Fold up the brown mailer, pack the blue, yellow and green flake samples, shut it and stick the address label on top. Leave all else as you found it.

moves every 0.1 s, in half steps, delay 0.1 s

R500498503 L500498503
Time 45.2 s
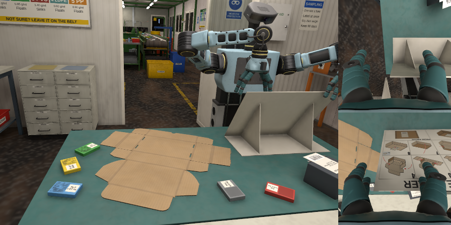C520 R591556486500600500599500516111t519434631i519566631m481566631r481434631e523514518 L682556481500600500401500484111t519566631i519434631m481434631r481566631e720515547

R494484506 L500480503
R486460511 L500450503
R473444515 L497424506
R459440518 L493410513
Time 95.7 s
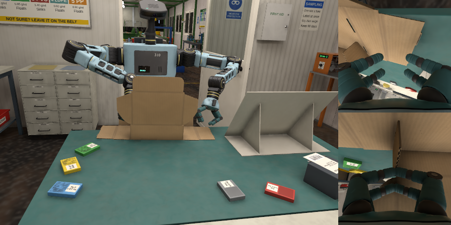C520 R463602495511572432599499516000t519496607i519506608m481504607r481495607e388531542 L551609517476586455595530507034t519526612i519475614m481475614r481525614e600548607

L474514368t500506501i500493500m500492500r500508500
L482520385t500505501
L489528409t500505502
L495536441r500503501
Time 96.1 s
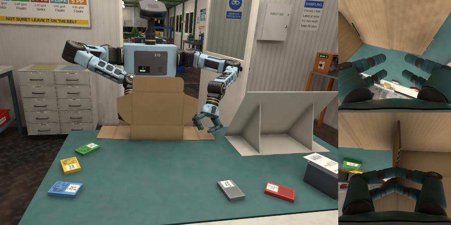C520 R463602495511572432599499516000t519496607i519507608m481504607r481495607e388531542 L547611496476586454595530506035t519526611i519475612m481475612r481525611e592551589

L497540469
L499532496
L499520513
L498508524500496500500
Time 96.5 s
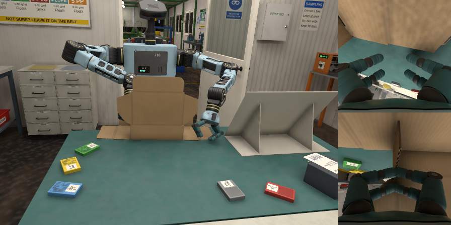C520 R463602495511572432599499516000t519496607i519507608m481504607r481495607e388531542 L547616489477585454595530506040t519528613i519472612m481472612r481528612e588554584

L500506531500494500500
L501504535500492500500
L501504538500490500500t500502501
L501504538501488501500
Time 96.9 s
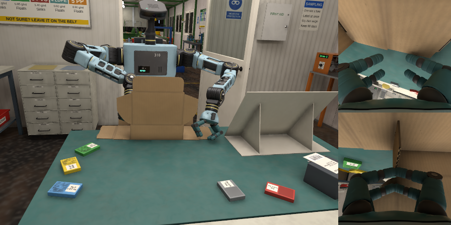C520 R463602495512572432599499516000t519496607i519506608m481504607r481495607e388531542 L547617493478585453595529508038t518527612i519472612m481472612r481528612e590554587

L501502535501488501500
L501490524e513486518
L503474514t500503501
L503464525
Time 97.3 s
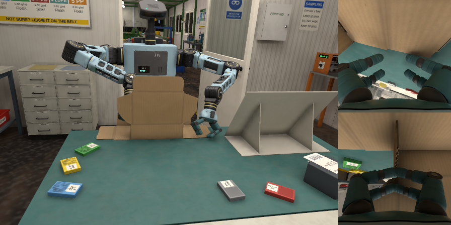C520 R463602495512572432599500516000t519496607i519506608m481504607r481495607e387531542 L547617498480585451595529514038t518527612i519472612m481472612r481528612e593553591

L505458548t500508506i500491507m500491507r500509507
L505466576507502499500t501514515i500488516m500488516r500512515
L508474596513504499500t500509514
L509488612524506499500t499505508i500491510m500492510r500508510
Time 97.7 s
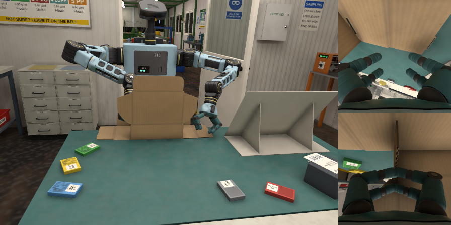C520 R463602495512572432599500516000t519496607i519506608m481504607r481495607e387531542 L548612503481585451594530515049t519533617i519468616m481468616r481532616e596550596

L512500620533508499500t499502503
L513510627540510497500i500497502m500497502
L513516630542512497500
L513518633544512496500
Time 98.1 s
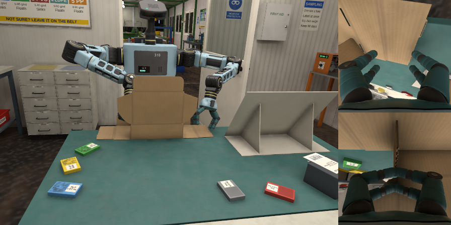C520 R463602495512572432599500516000t519496607i519506608m481504607r481495607e387531542 L550610520481590461595527516068t518542628i519457628m481458628r481542628e600547606

L513516627542512497500
L511512593533508499500
hold
L501504524
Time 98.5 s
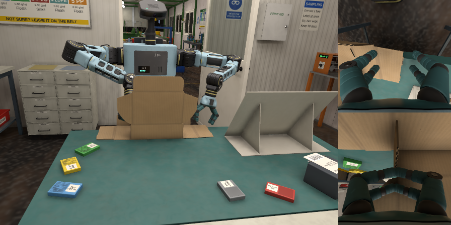C520 R463602495512572432599500516000t519496607i519506608m481504607r481495607e387531542 L552612540481596482596522515070t518543629i519457629m481457629r481543629e601545615

L499502507
hold
hold
L491500531
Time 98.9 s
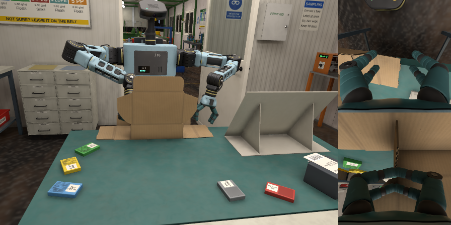C520 R463602495512572432599500516000t519496607i519506608m481504607r481495607e387531542 L553613545480597488596521515070t518543629i519457629m481457629r481543629e601545616

L484500564
L473500580
L460500573
L447502543503502500500
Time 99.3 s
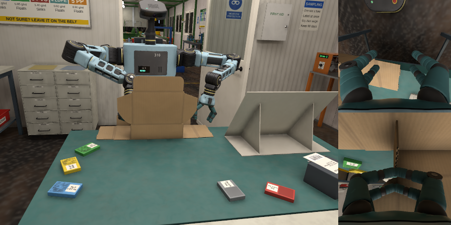C520 R463602495512572432599500516000t519496607i519506608m481504607r481495607e387531542 L551613552480597488596521515070t518543629i519457629m481457629r481543629e602544622

L436502512
L446500477
L464500452504502501500
L482500433e491506422
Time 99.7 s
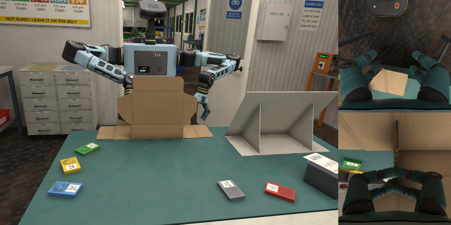C520 R463602495511572432599500516000t519496607i519506608m481504607r481495607e388531542 L543613557481597489597521515070t518543629i519457629m481457629r481543629e602545620

Re507504496 L492500424506500500500e489506424
L493500419506500500500
L489500418506500500500
L476500419506502500500
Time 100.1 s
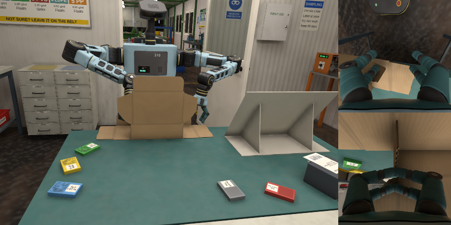C520 R463602495511572432599500516000t519496607i519506608m481504607r481495607e388530542 L541613548480598491597521515070t518543629i519457629m481457629r481543629e600546608

L464500426507502501500
L451500433507502501500
L441500443508500500500
L432502457510502496500
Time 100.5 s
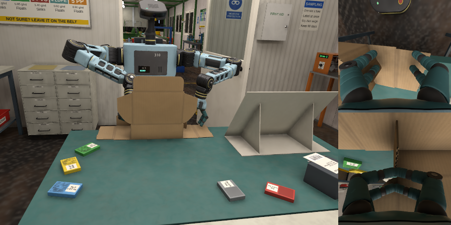C520 R463602495511572432599500516000t519496607i519506608m481504607r481495607e388530542 L537613535479598496597521515070t518543629i519457629m481457629r481543629e596548596

L425506473513502490500e450506418
L421508491513502485500e445500419
L424510505514502480500
L436508515511500483500
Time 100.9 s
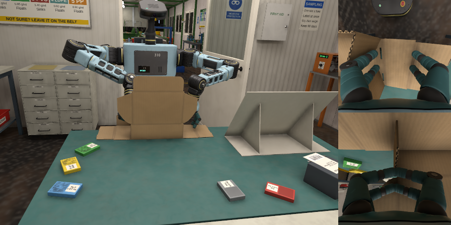C520 R463602495511572432599500516000t519496607i519506608m481504607r481495607e388530542 L526614530483598502597517515068t518543629i519459629m481457629r481543629e589550583

L457504517507500487500
L497494508501500499500i500497500
L534480500496500507500
L547454502
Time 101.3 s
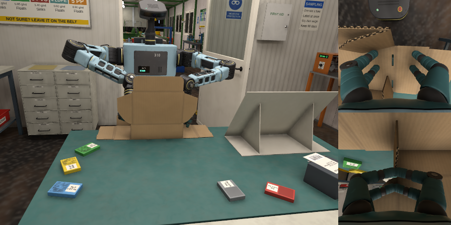C520 R463602495512572432599500516000t519496607i519506608m481504607r481495607e388530542 L519614533490599507598509515068t518543629i519458629m481457629r481543629e583550576

L542430506496500504500t500497496i500504493m500504493r500496493
L521416504497500497500t500495491i500505491m500505491r500495491
L503416492497500489500t500495491i500505491m500505491r500495491
L482430467496500484500t500495493i500506493m500505493r500495493
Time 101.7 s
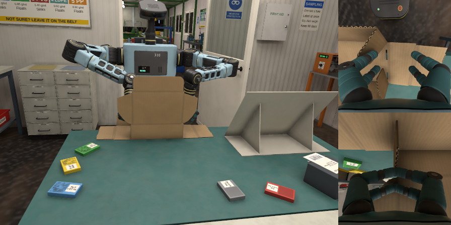C520 R463602495512572432599500516000t519496607i519506608m481504607r481495607e388530542 L525606533487599504598512515063t518539625i519460624m481461624r481539624e588546582

L466448443494500480500t500494494i500507494m500506494r500494494e448468436
L462480439496500482500t500498499i500501500m500501500r500499500e442478436
L466510449496500484500t500497499i500504499m500504499r500496499
L479536467t500495495i500505495m500506495r500494495
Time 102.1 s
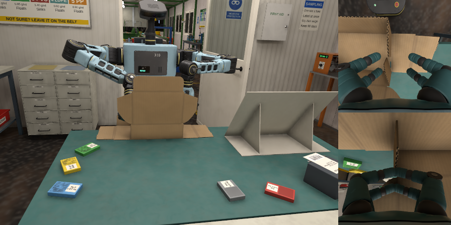C520 R463602495512572432599500516000t519496607i519506608m481504607r481495607e388530542 L522597527496600502599504515050t518533617i519467617m481466617r481534617e583542575

L489550483t500490492i500510491m500510491r500490491
L496550493t500491493i500509492m500509492r500491492
L499542499t500492497i500508496m500508496r500492496
L500534500t500492499i500509498m500509498r500492498
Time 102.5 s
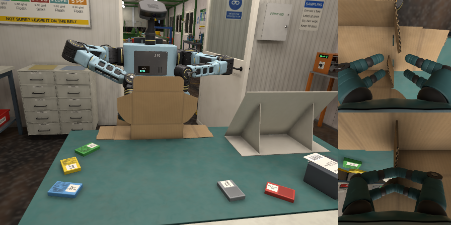C520 R463602495512572432599500516000t519496607i519506608m481504607r481495607e388530542 L520603523500600501599500515033t518524610i519475611m481475611r481525611e578544571

L500530500t500497498i500505497m500505497r500495497
L499528499t500497500i500504500m500504500r500496500
L499528499t500497498i500503498m500503498r500496498
L499528499t500495498i500507497m500507497r500493497
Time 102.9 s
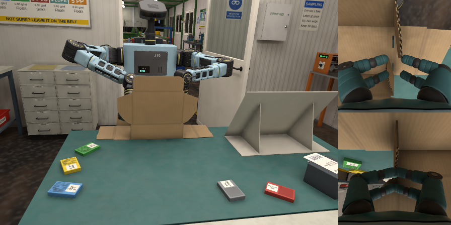C520 R463602495512572432599500516000t519496607i519506608m481504607r481495607e388530542 L520607523500600501599500515020t518518608i519482608m481482608r481519608e578546571

L500528500t500494497i500508496m500507497r500492496
Li500506497
L501516499t500499500i500502500m500500503r500498500
Lt500502502i500498502m500497504r500502502
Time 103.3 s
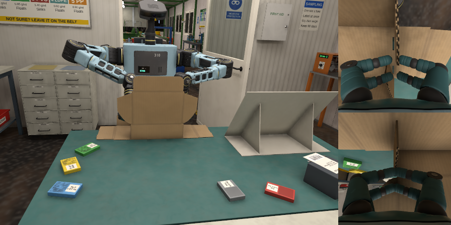C520 R463602495512572432599500516000t519496607i519506608m481504607r481495607e388530542 L519611523500600500599500515008t518513606i519488606m481489604r481512605e578547571

Lt500499502i500500502m500499504r500500502
Lt500496499i500504499m500502501r500497499
L500504497t500494497i500507496m500506497r500493496
L500510494t500494497i500507496m500507497r500493496
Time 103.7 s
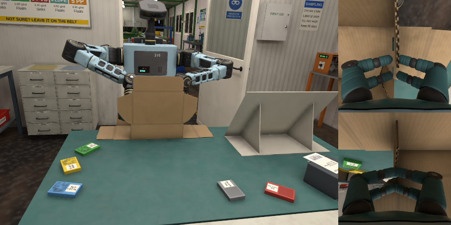C520 R463602495512572432599500516000t519496607i519506608m481504607r481495607e388530542 L520612523499600500599501515005t518511607i519489606m481490606r481511606e578548571

L500518492i500506497r500494497
L500526489t500496499i500505498m500504500r500496499
L503532486m500503501r500496499
L504542487i500505498m500504501
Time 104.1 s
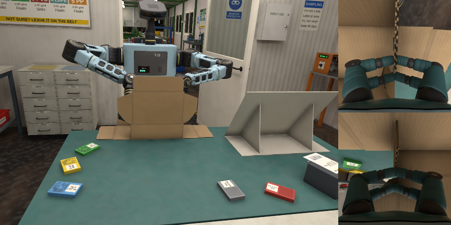C520 R463602495512572432599499516000t519496607i519506608m481504607r481495607e388530542 L519612523499600500599501515000t518508606i519493605m481494602r481506604e578548571

L509550489t500496499m500503503
L511560489r500496498
L513570490
R504506490501500501500 L503506492501500501500
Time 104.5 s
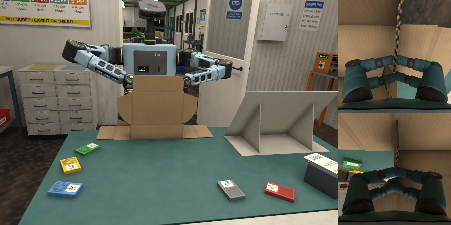C520 R463602496512572431599499516000t519496607i519507608m481504607r481495607e389531541 L518613522498600496599502513000t518507606i519493605m481495600r481506605e578549571

R504506490
hold
L504506493506498497500
Li500507496m500504502r500495496
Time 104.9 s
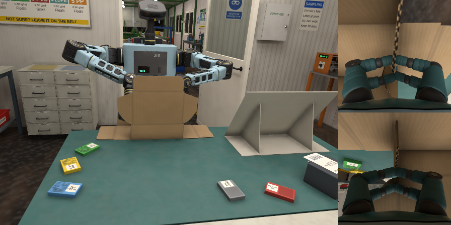C520 R463602495511572432599499516000t519496608i519507608m481504607r481495607e388530542 L518613521497600495599504512000t518507607i519493606m481495601r481506606e579549572

Li500505497m500503501r500496497
R500510497 L503506500507496496500t500499499i500502499m500501500r500498499
R500516497 L504502501510494496500t500501500i500499500m500499500r500501500
L506500503511494494500t500503500i500497500m500497500r500503500
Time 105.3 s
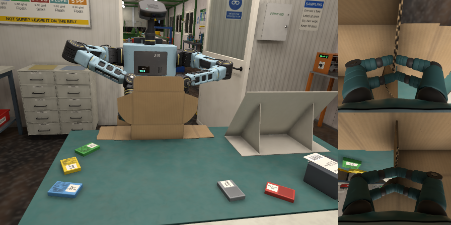C520 R463602495511572432599499516000t519496608i519507608m481504607r481495607e388530541 L518613521498600496599503512000t518507607i519493607m481495602r481506606e578549571

L506496503511494494500t500500499i500499499m500499500r500501499
L504484504509494494500t500502500i500498500m500498501r500502500
L503470506t500506500i500494500m500493502r500506500
L501466504t500517504i500484504m500480509r500517504
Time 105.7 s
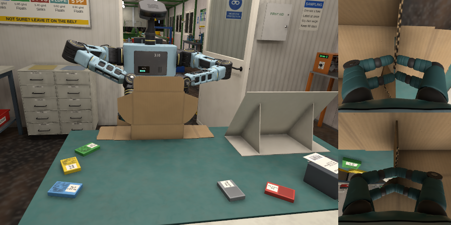C520 R463602495512572432599499516000t519496608i519507608m481504607r481495607e388530541 L519612522500600501599500515002t518509607i519490606m481493601r481508606e577548570

L501470504t500525512i500475512m500471521r500527513
L500480503i500478512m500479515
L501488501t500513508i500484509m500484509r500516509
Lt500506503
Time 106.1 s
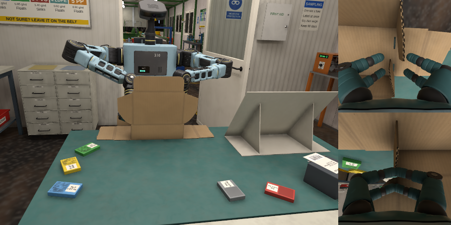C520 R463602495512572432599499516000t519496608i519507608m481504607r481495607e388530541 L519607522501600502599499517039t519529615i519473614m481473615r481527615e577547570

hold
L500498500
L500498500
L500498500
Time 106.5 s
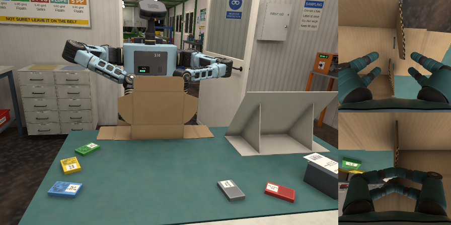C520 R463602495512572432599499516000t519496608i519507608m481504607r481495607e388530541 L519606522501600502599498517060t519538620i519462620m481462620r481538620e577546570

L500498500
L500498500
L500496500
hold
hold
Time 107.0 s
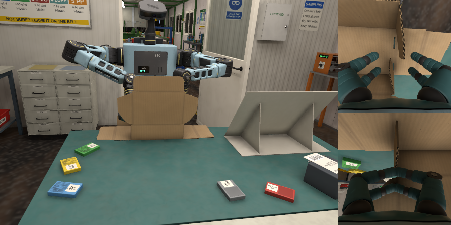C520 R463602495512572432599499516000t519496608i519507608m481504607r481495607e388530542 L519606523501600502599498517060t519538620i519462620m481462620r481538620e577546570

L500498500
hold
L500498500
hold
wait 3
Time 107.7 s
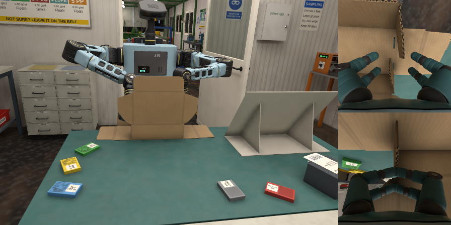C520 R463602495512572432599499516000t519496608i519507608m481504607r481495607e388530542 L519605523501600502599498517060t519538620i519462620m481462620r481538620e577546570

L503500500
hold
hold
L501502501
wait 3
R499518499t500513489i500480481m500483483r500517483 L500506497499502501500t500493494i500508494m500508494r500493494
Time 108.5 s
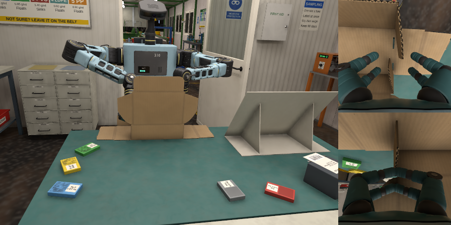C520 R463602495512572432599499516000t519496608i519507608m481504607r481495607e388530542 L520605523501600502599498517060t519538620i519462620m481462620r481538620e578546570

R499522499t500511491i500483485m500485487r500515487 L501514496t500492494
Rt500509493i500485487m500487489r500513489 L501520493499504501500t500492494i500507494m500507494r500493494
Rt500508494i500486489m500488491r500512491 L501522493499504501500t500495496i500505495m500505495r500495495e501500501
Rt500508495i500487491m500489492r500511492 L503522492499504501500t500497499i500504499m500504499r500496499e501500501
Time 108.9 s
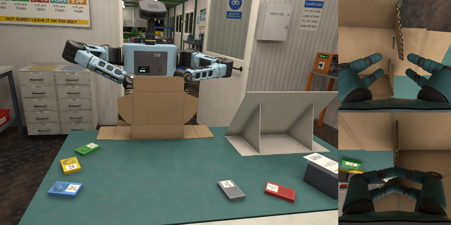C520 R463602495512572432599499516000t519496607i519506608m481504607r481495607e388531541 L520607522501600501599499515043t519530614i519470614m481470614r481530615e578546570

Rt500507495i500488491m500490492r500510492 L501522493t500497497i500503497m500503497r500497497
Rt500507496i500489492m500491493r500510493 L500518494499502501500t500492496i500508496m500508496r500492496
Ri500489493r500509493
L500508497t500491499i500509498m500509498r500492498
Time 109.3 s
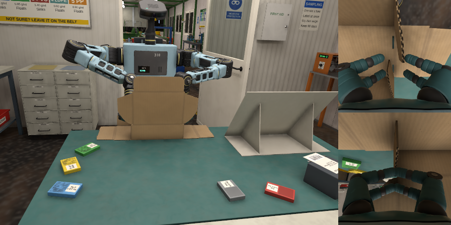C520 R463602495512572432599499516000t519496607i519506608m481505607r481495608e388530541 L520610521500600501599500514031t519523610i519476611m481476610r481524611e578547570

Lt500495500m500501499r500494499
Rt500506497m500492494r500509494 L501506499t500500499i500502499m500502499r500498499
Ri500490494 Lt500499498i500503497m500505497r500496497
L500506500t500499498i500503497m500506497r500496497
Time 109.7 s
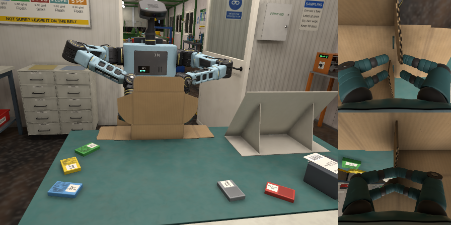C520 R463602495512572432599499516000t519496607i519506608m481505607r481495608e388530541 L520611521500600500599500514019t519518609i519482609m481480609r481518609e578547570

Rr500508494 Lt500499499i500502498m500504498r500498498
L500504500t500498499i500503499m500504498r500497499
L501504499t500498500
L501506499
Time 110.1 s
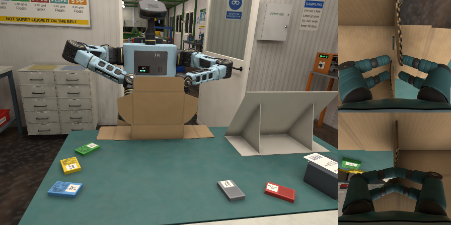C520 R463602495512572432599499516000t519496607i519506608m481505607r481495608e388530541 L520611521500600500599500514015t518516607i519485606m481483607r481515607e578547570

Lt500498500i500502500m500504499r500498500
Lt500498499i500502499m500504499r500498499
L501504499t500498499i500503499m500505499r500497499
L501512496t500498499i500503499
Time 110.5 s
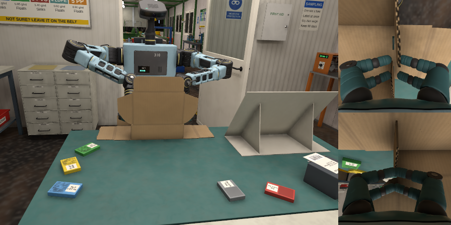C520 R463602495512572432599499516000t519496607i519506608m481505607r481495608e388530541 L520612521500600500599500514010t518514607i519487606m481486606r481512606e578548570

L501520493t500498499i500503498m500504498r500497498
L501526490t500498499i500503498m500505498r500497498
L501530490t500498499i500503498m500505497r500497498
L500532492t500496499i500505499m500507498r500495499
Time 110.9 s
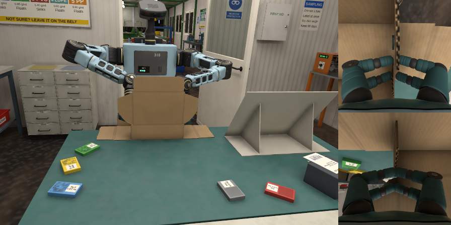C520 R463602495512572432599499516000t519496607i519506608m481505607r481495608e388530541 L520614520500600500599500514004t518512606i519491604m481489605r481509604e577549570

L501532493t500496499
L501532496m500505499r500496500
L503536497t500497499i500503499m500505499r500497499
L503540500t500497500
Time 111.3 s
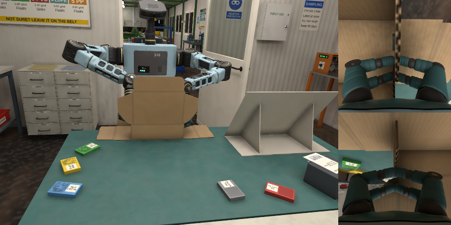C520 R463602495512572432599499516000t519496607i519506608m481505607r481495608e388530541 L520618519500600500599500513000t518509605i519494604m481492604r481506604e576550569

L503540500r500497499
L501532501
Lt500498499
hold
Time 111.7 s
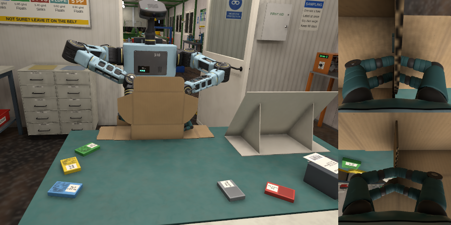C520 R463602495512572432599499516000t519496607i519506608m481505607r481495608e388530541 L520622519500600500599500514000t518508606i519493604m481492604r481506603e575552569

Li500504498
Lr500498500
hold
R499520499t500505498i500492496m500494496r500506496 Lt500496497i500506496m500506498r500496499
R499510499499502501500t500502500i500497499m500498499r500502499 L501516504t500492493i500512490m500512492r500490493
R499498501t500499500i500501500m500501500r500499500 L501520504t500490491i500514487m500515489r500487490
R499478504499504501500t500497500i500503500m500503500r500497500 L501520504r500487491
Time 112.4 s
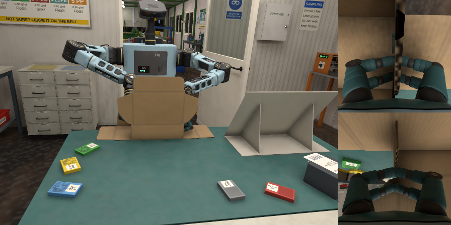C520 R463602495512572432599499516000t519496607i519506608m481505608r481494608e388530541 L520622519500600500599500514000t518508606i519494604m481492604r481506603e575553569

R499458510t500494500i500506500m500505500r500495500 Lt500491493m500514491r500488493
R493444516504502501500t500483501i500518501m500516501r500485501 Li500513490m500514491r500488492
R484444524511500500500t500474509i500527511m500526509r500475510
R469464528525498497500t500471519i500524520m500531521r500470521
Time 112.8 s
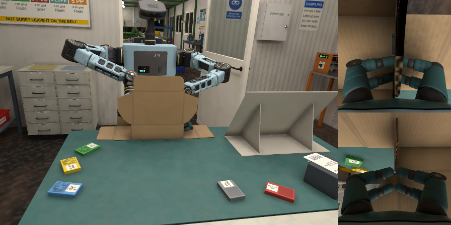C520 R463598496510573432599500514008t519488608i519513608m481511608r481488608e387528542 L520623519500600499599500514000t518507605i519495603m481493602r481505602e576553570

R452486531537498495500t500478518i500518517m500523518r500477518e440486539
R440506534545496492500i500512511m500514511e430496546
R435514536550496493500
R433518538551496492500i500504502r500498501
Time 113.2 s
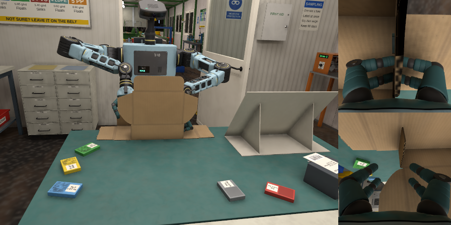C520 R458594500512580442599496515062t519459627i519537626m481540627r481460627e379526548 L520623519500600499599500514000t518507605i519495603m481493602r481505602e575553570

R430520538552496490500
R429526539551496492500
R426534542548496492500
R418548548541496493500
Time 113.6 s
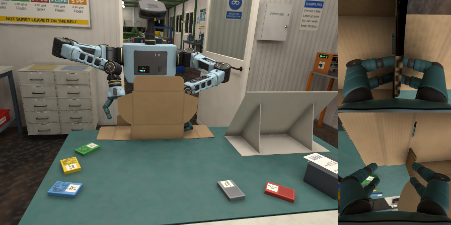C520 R446597507517593468598487515069t519457629i519543629m481543629r481457629e369528555 L520623519500600499599500514000t518507605i519495603m481493602r481505602e575553570

R411564555534496495500
R406574562527496496500
R412574567520496497500
R429560579516496499500
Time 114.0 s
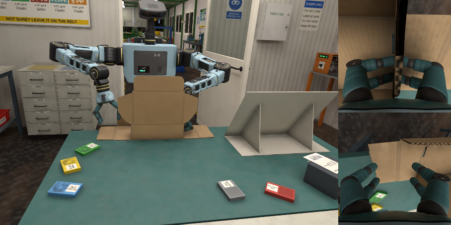C520 R434604514521597485597481514069t519457629i519543629m481543629r481457629e360534564 L520623519500600499599500514000t518507605i519495603m481493602r481505602e576553570

R450540586511498500500
R478522589
R504510581
R532504561
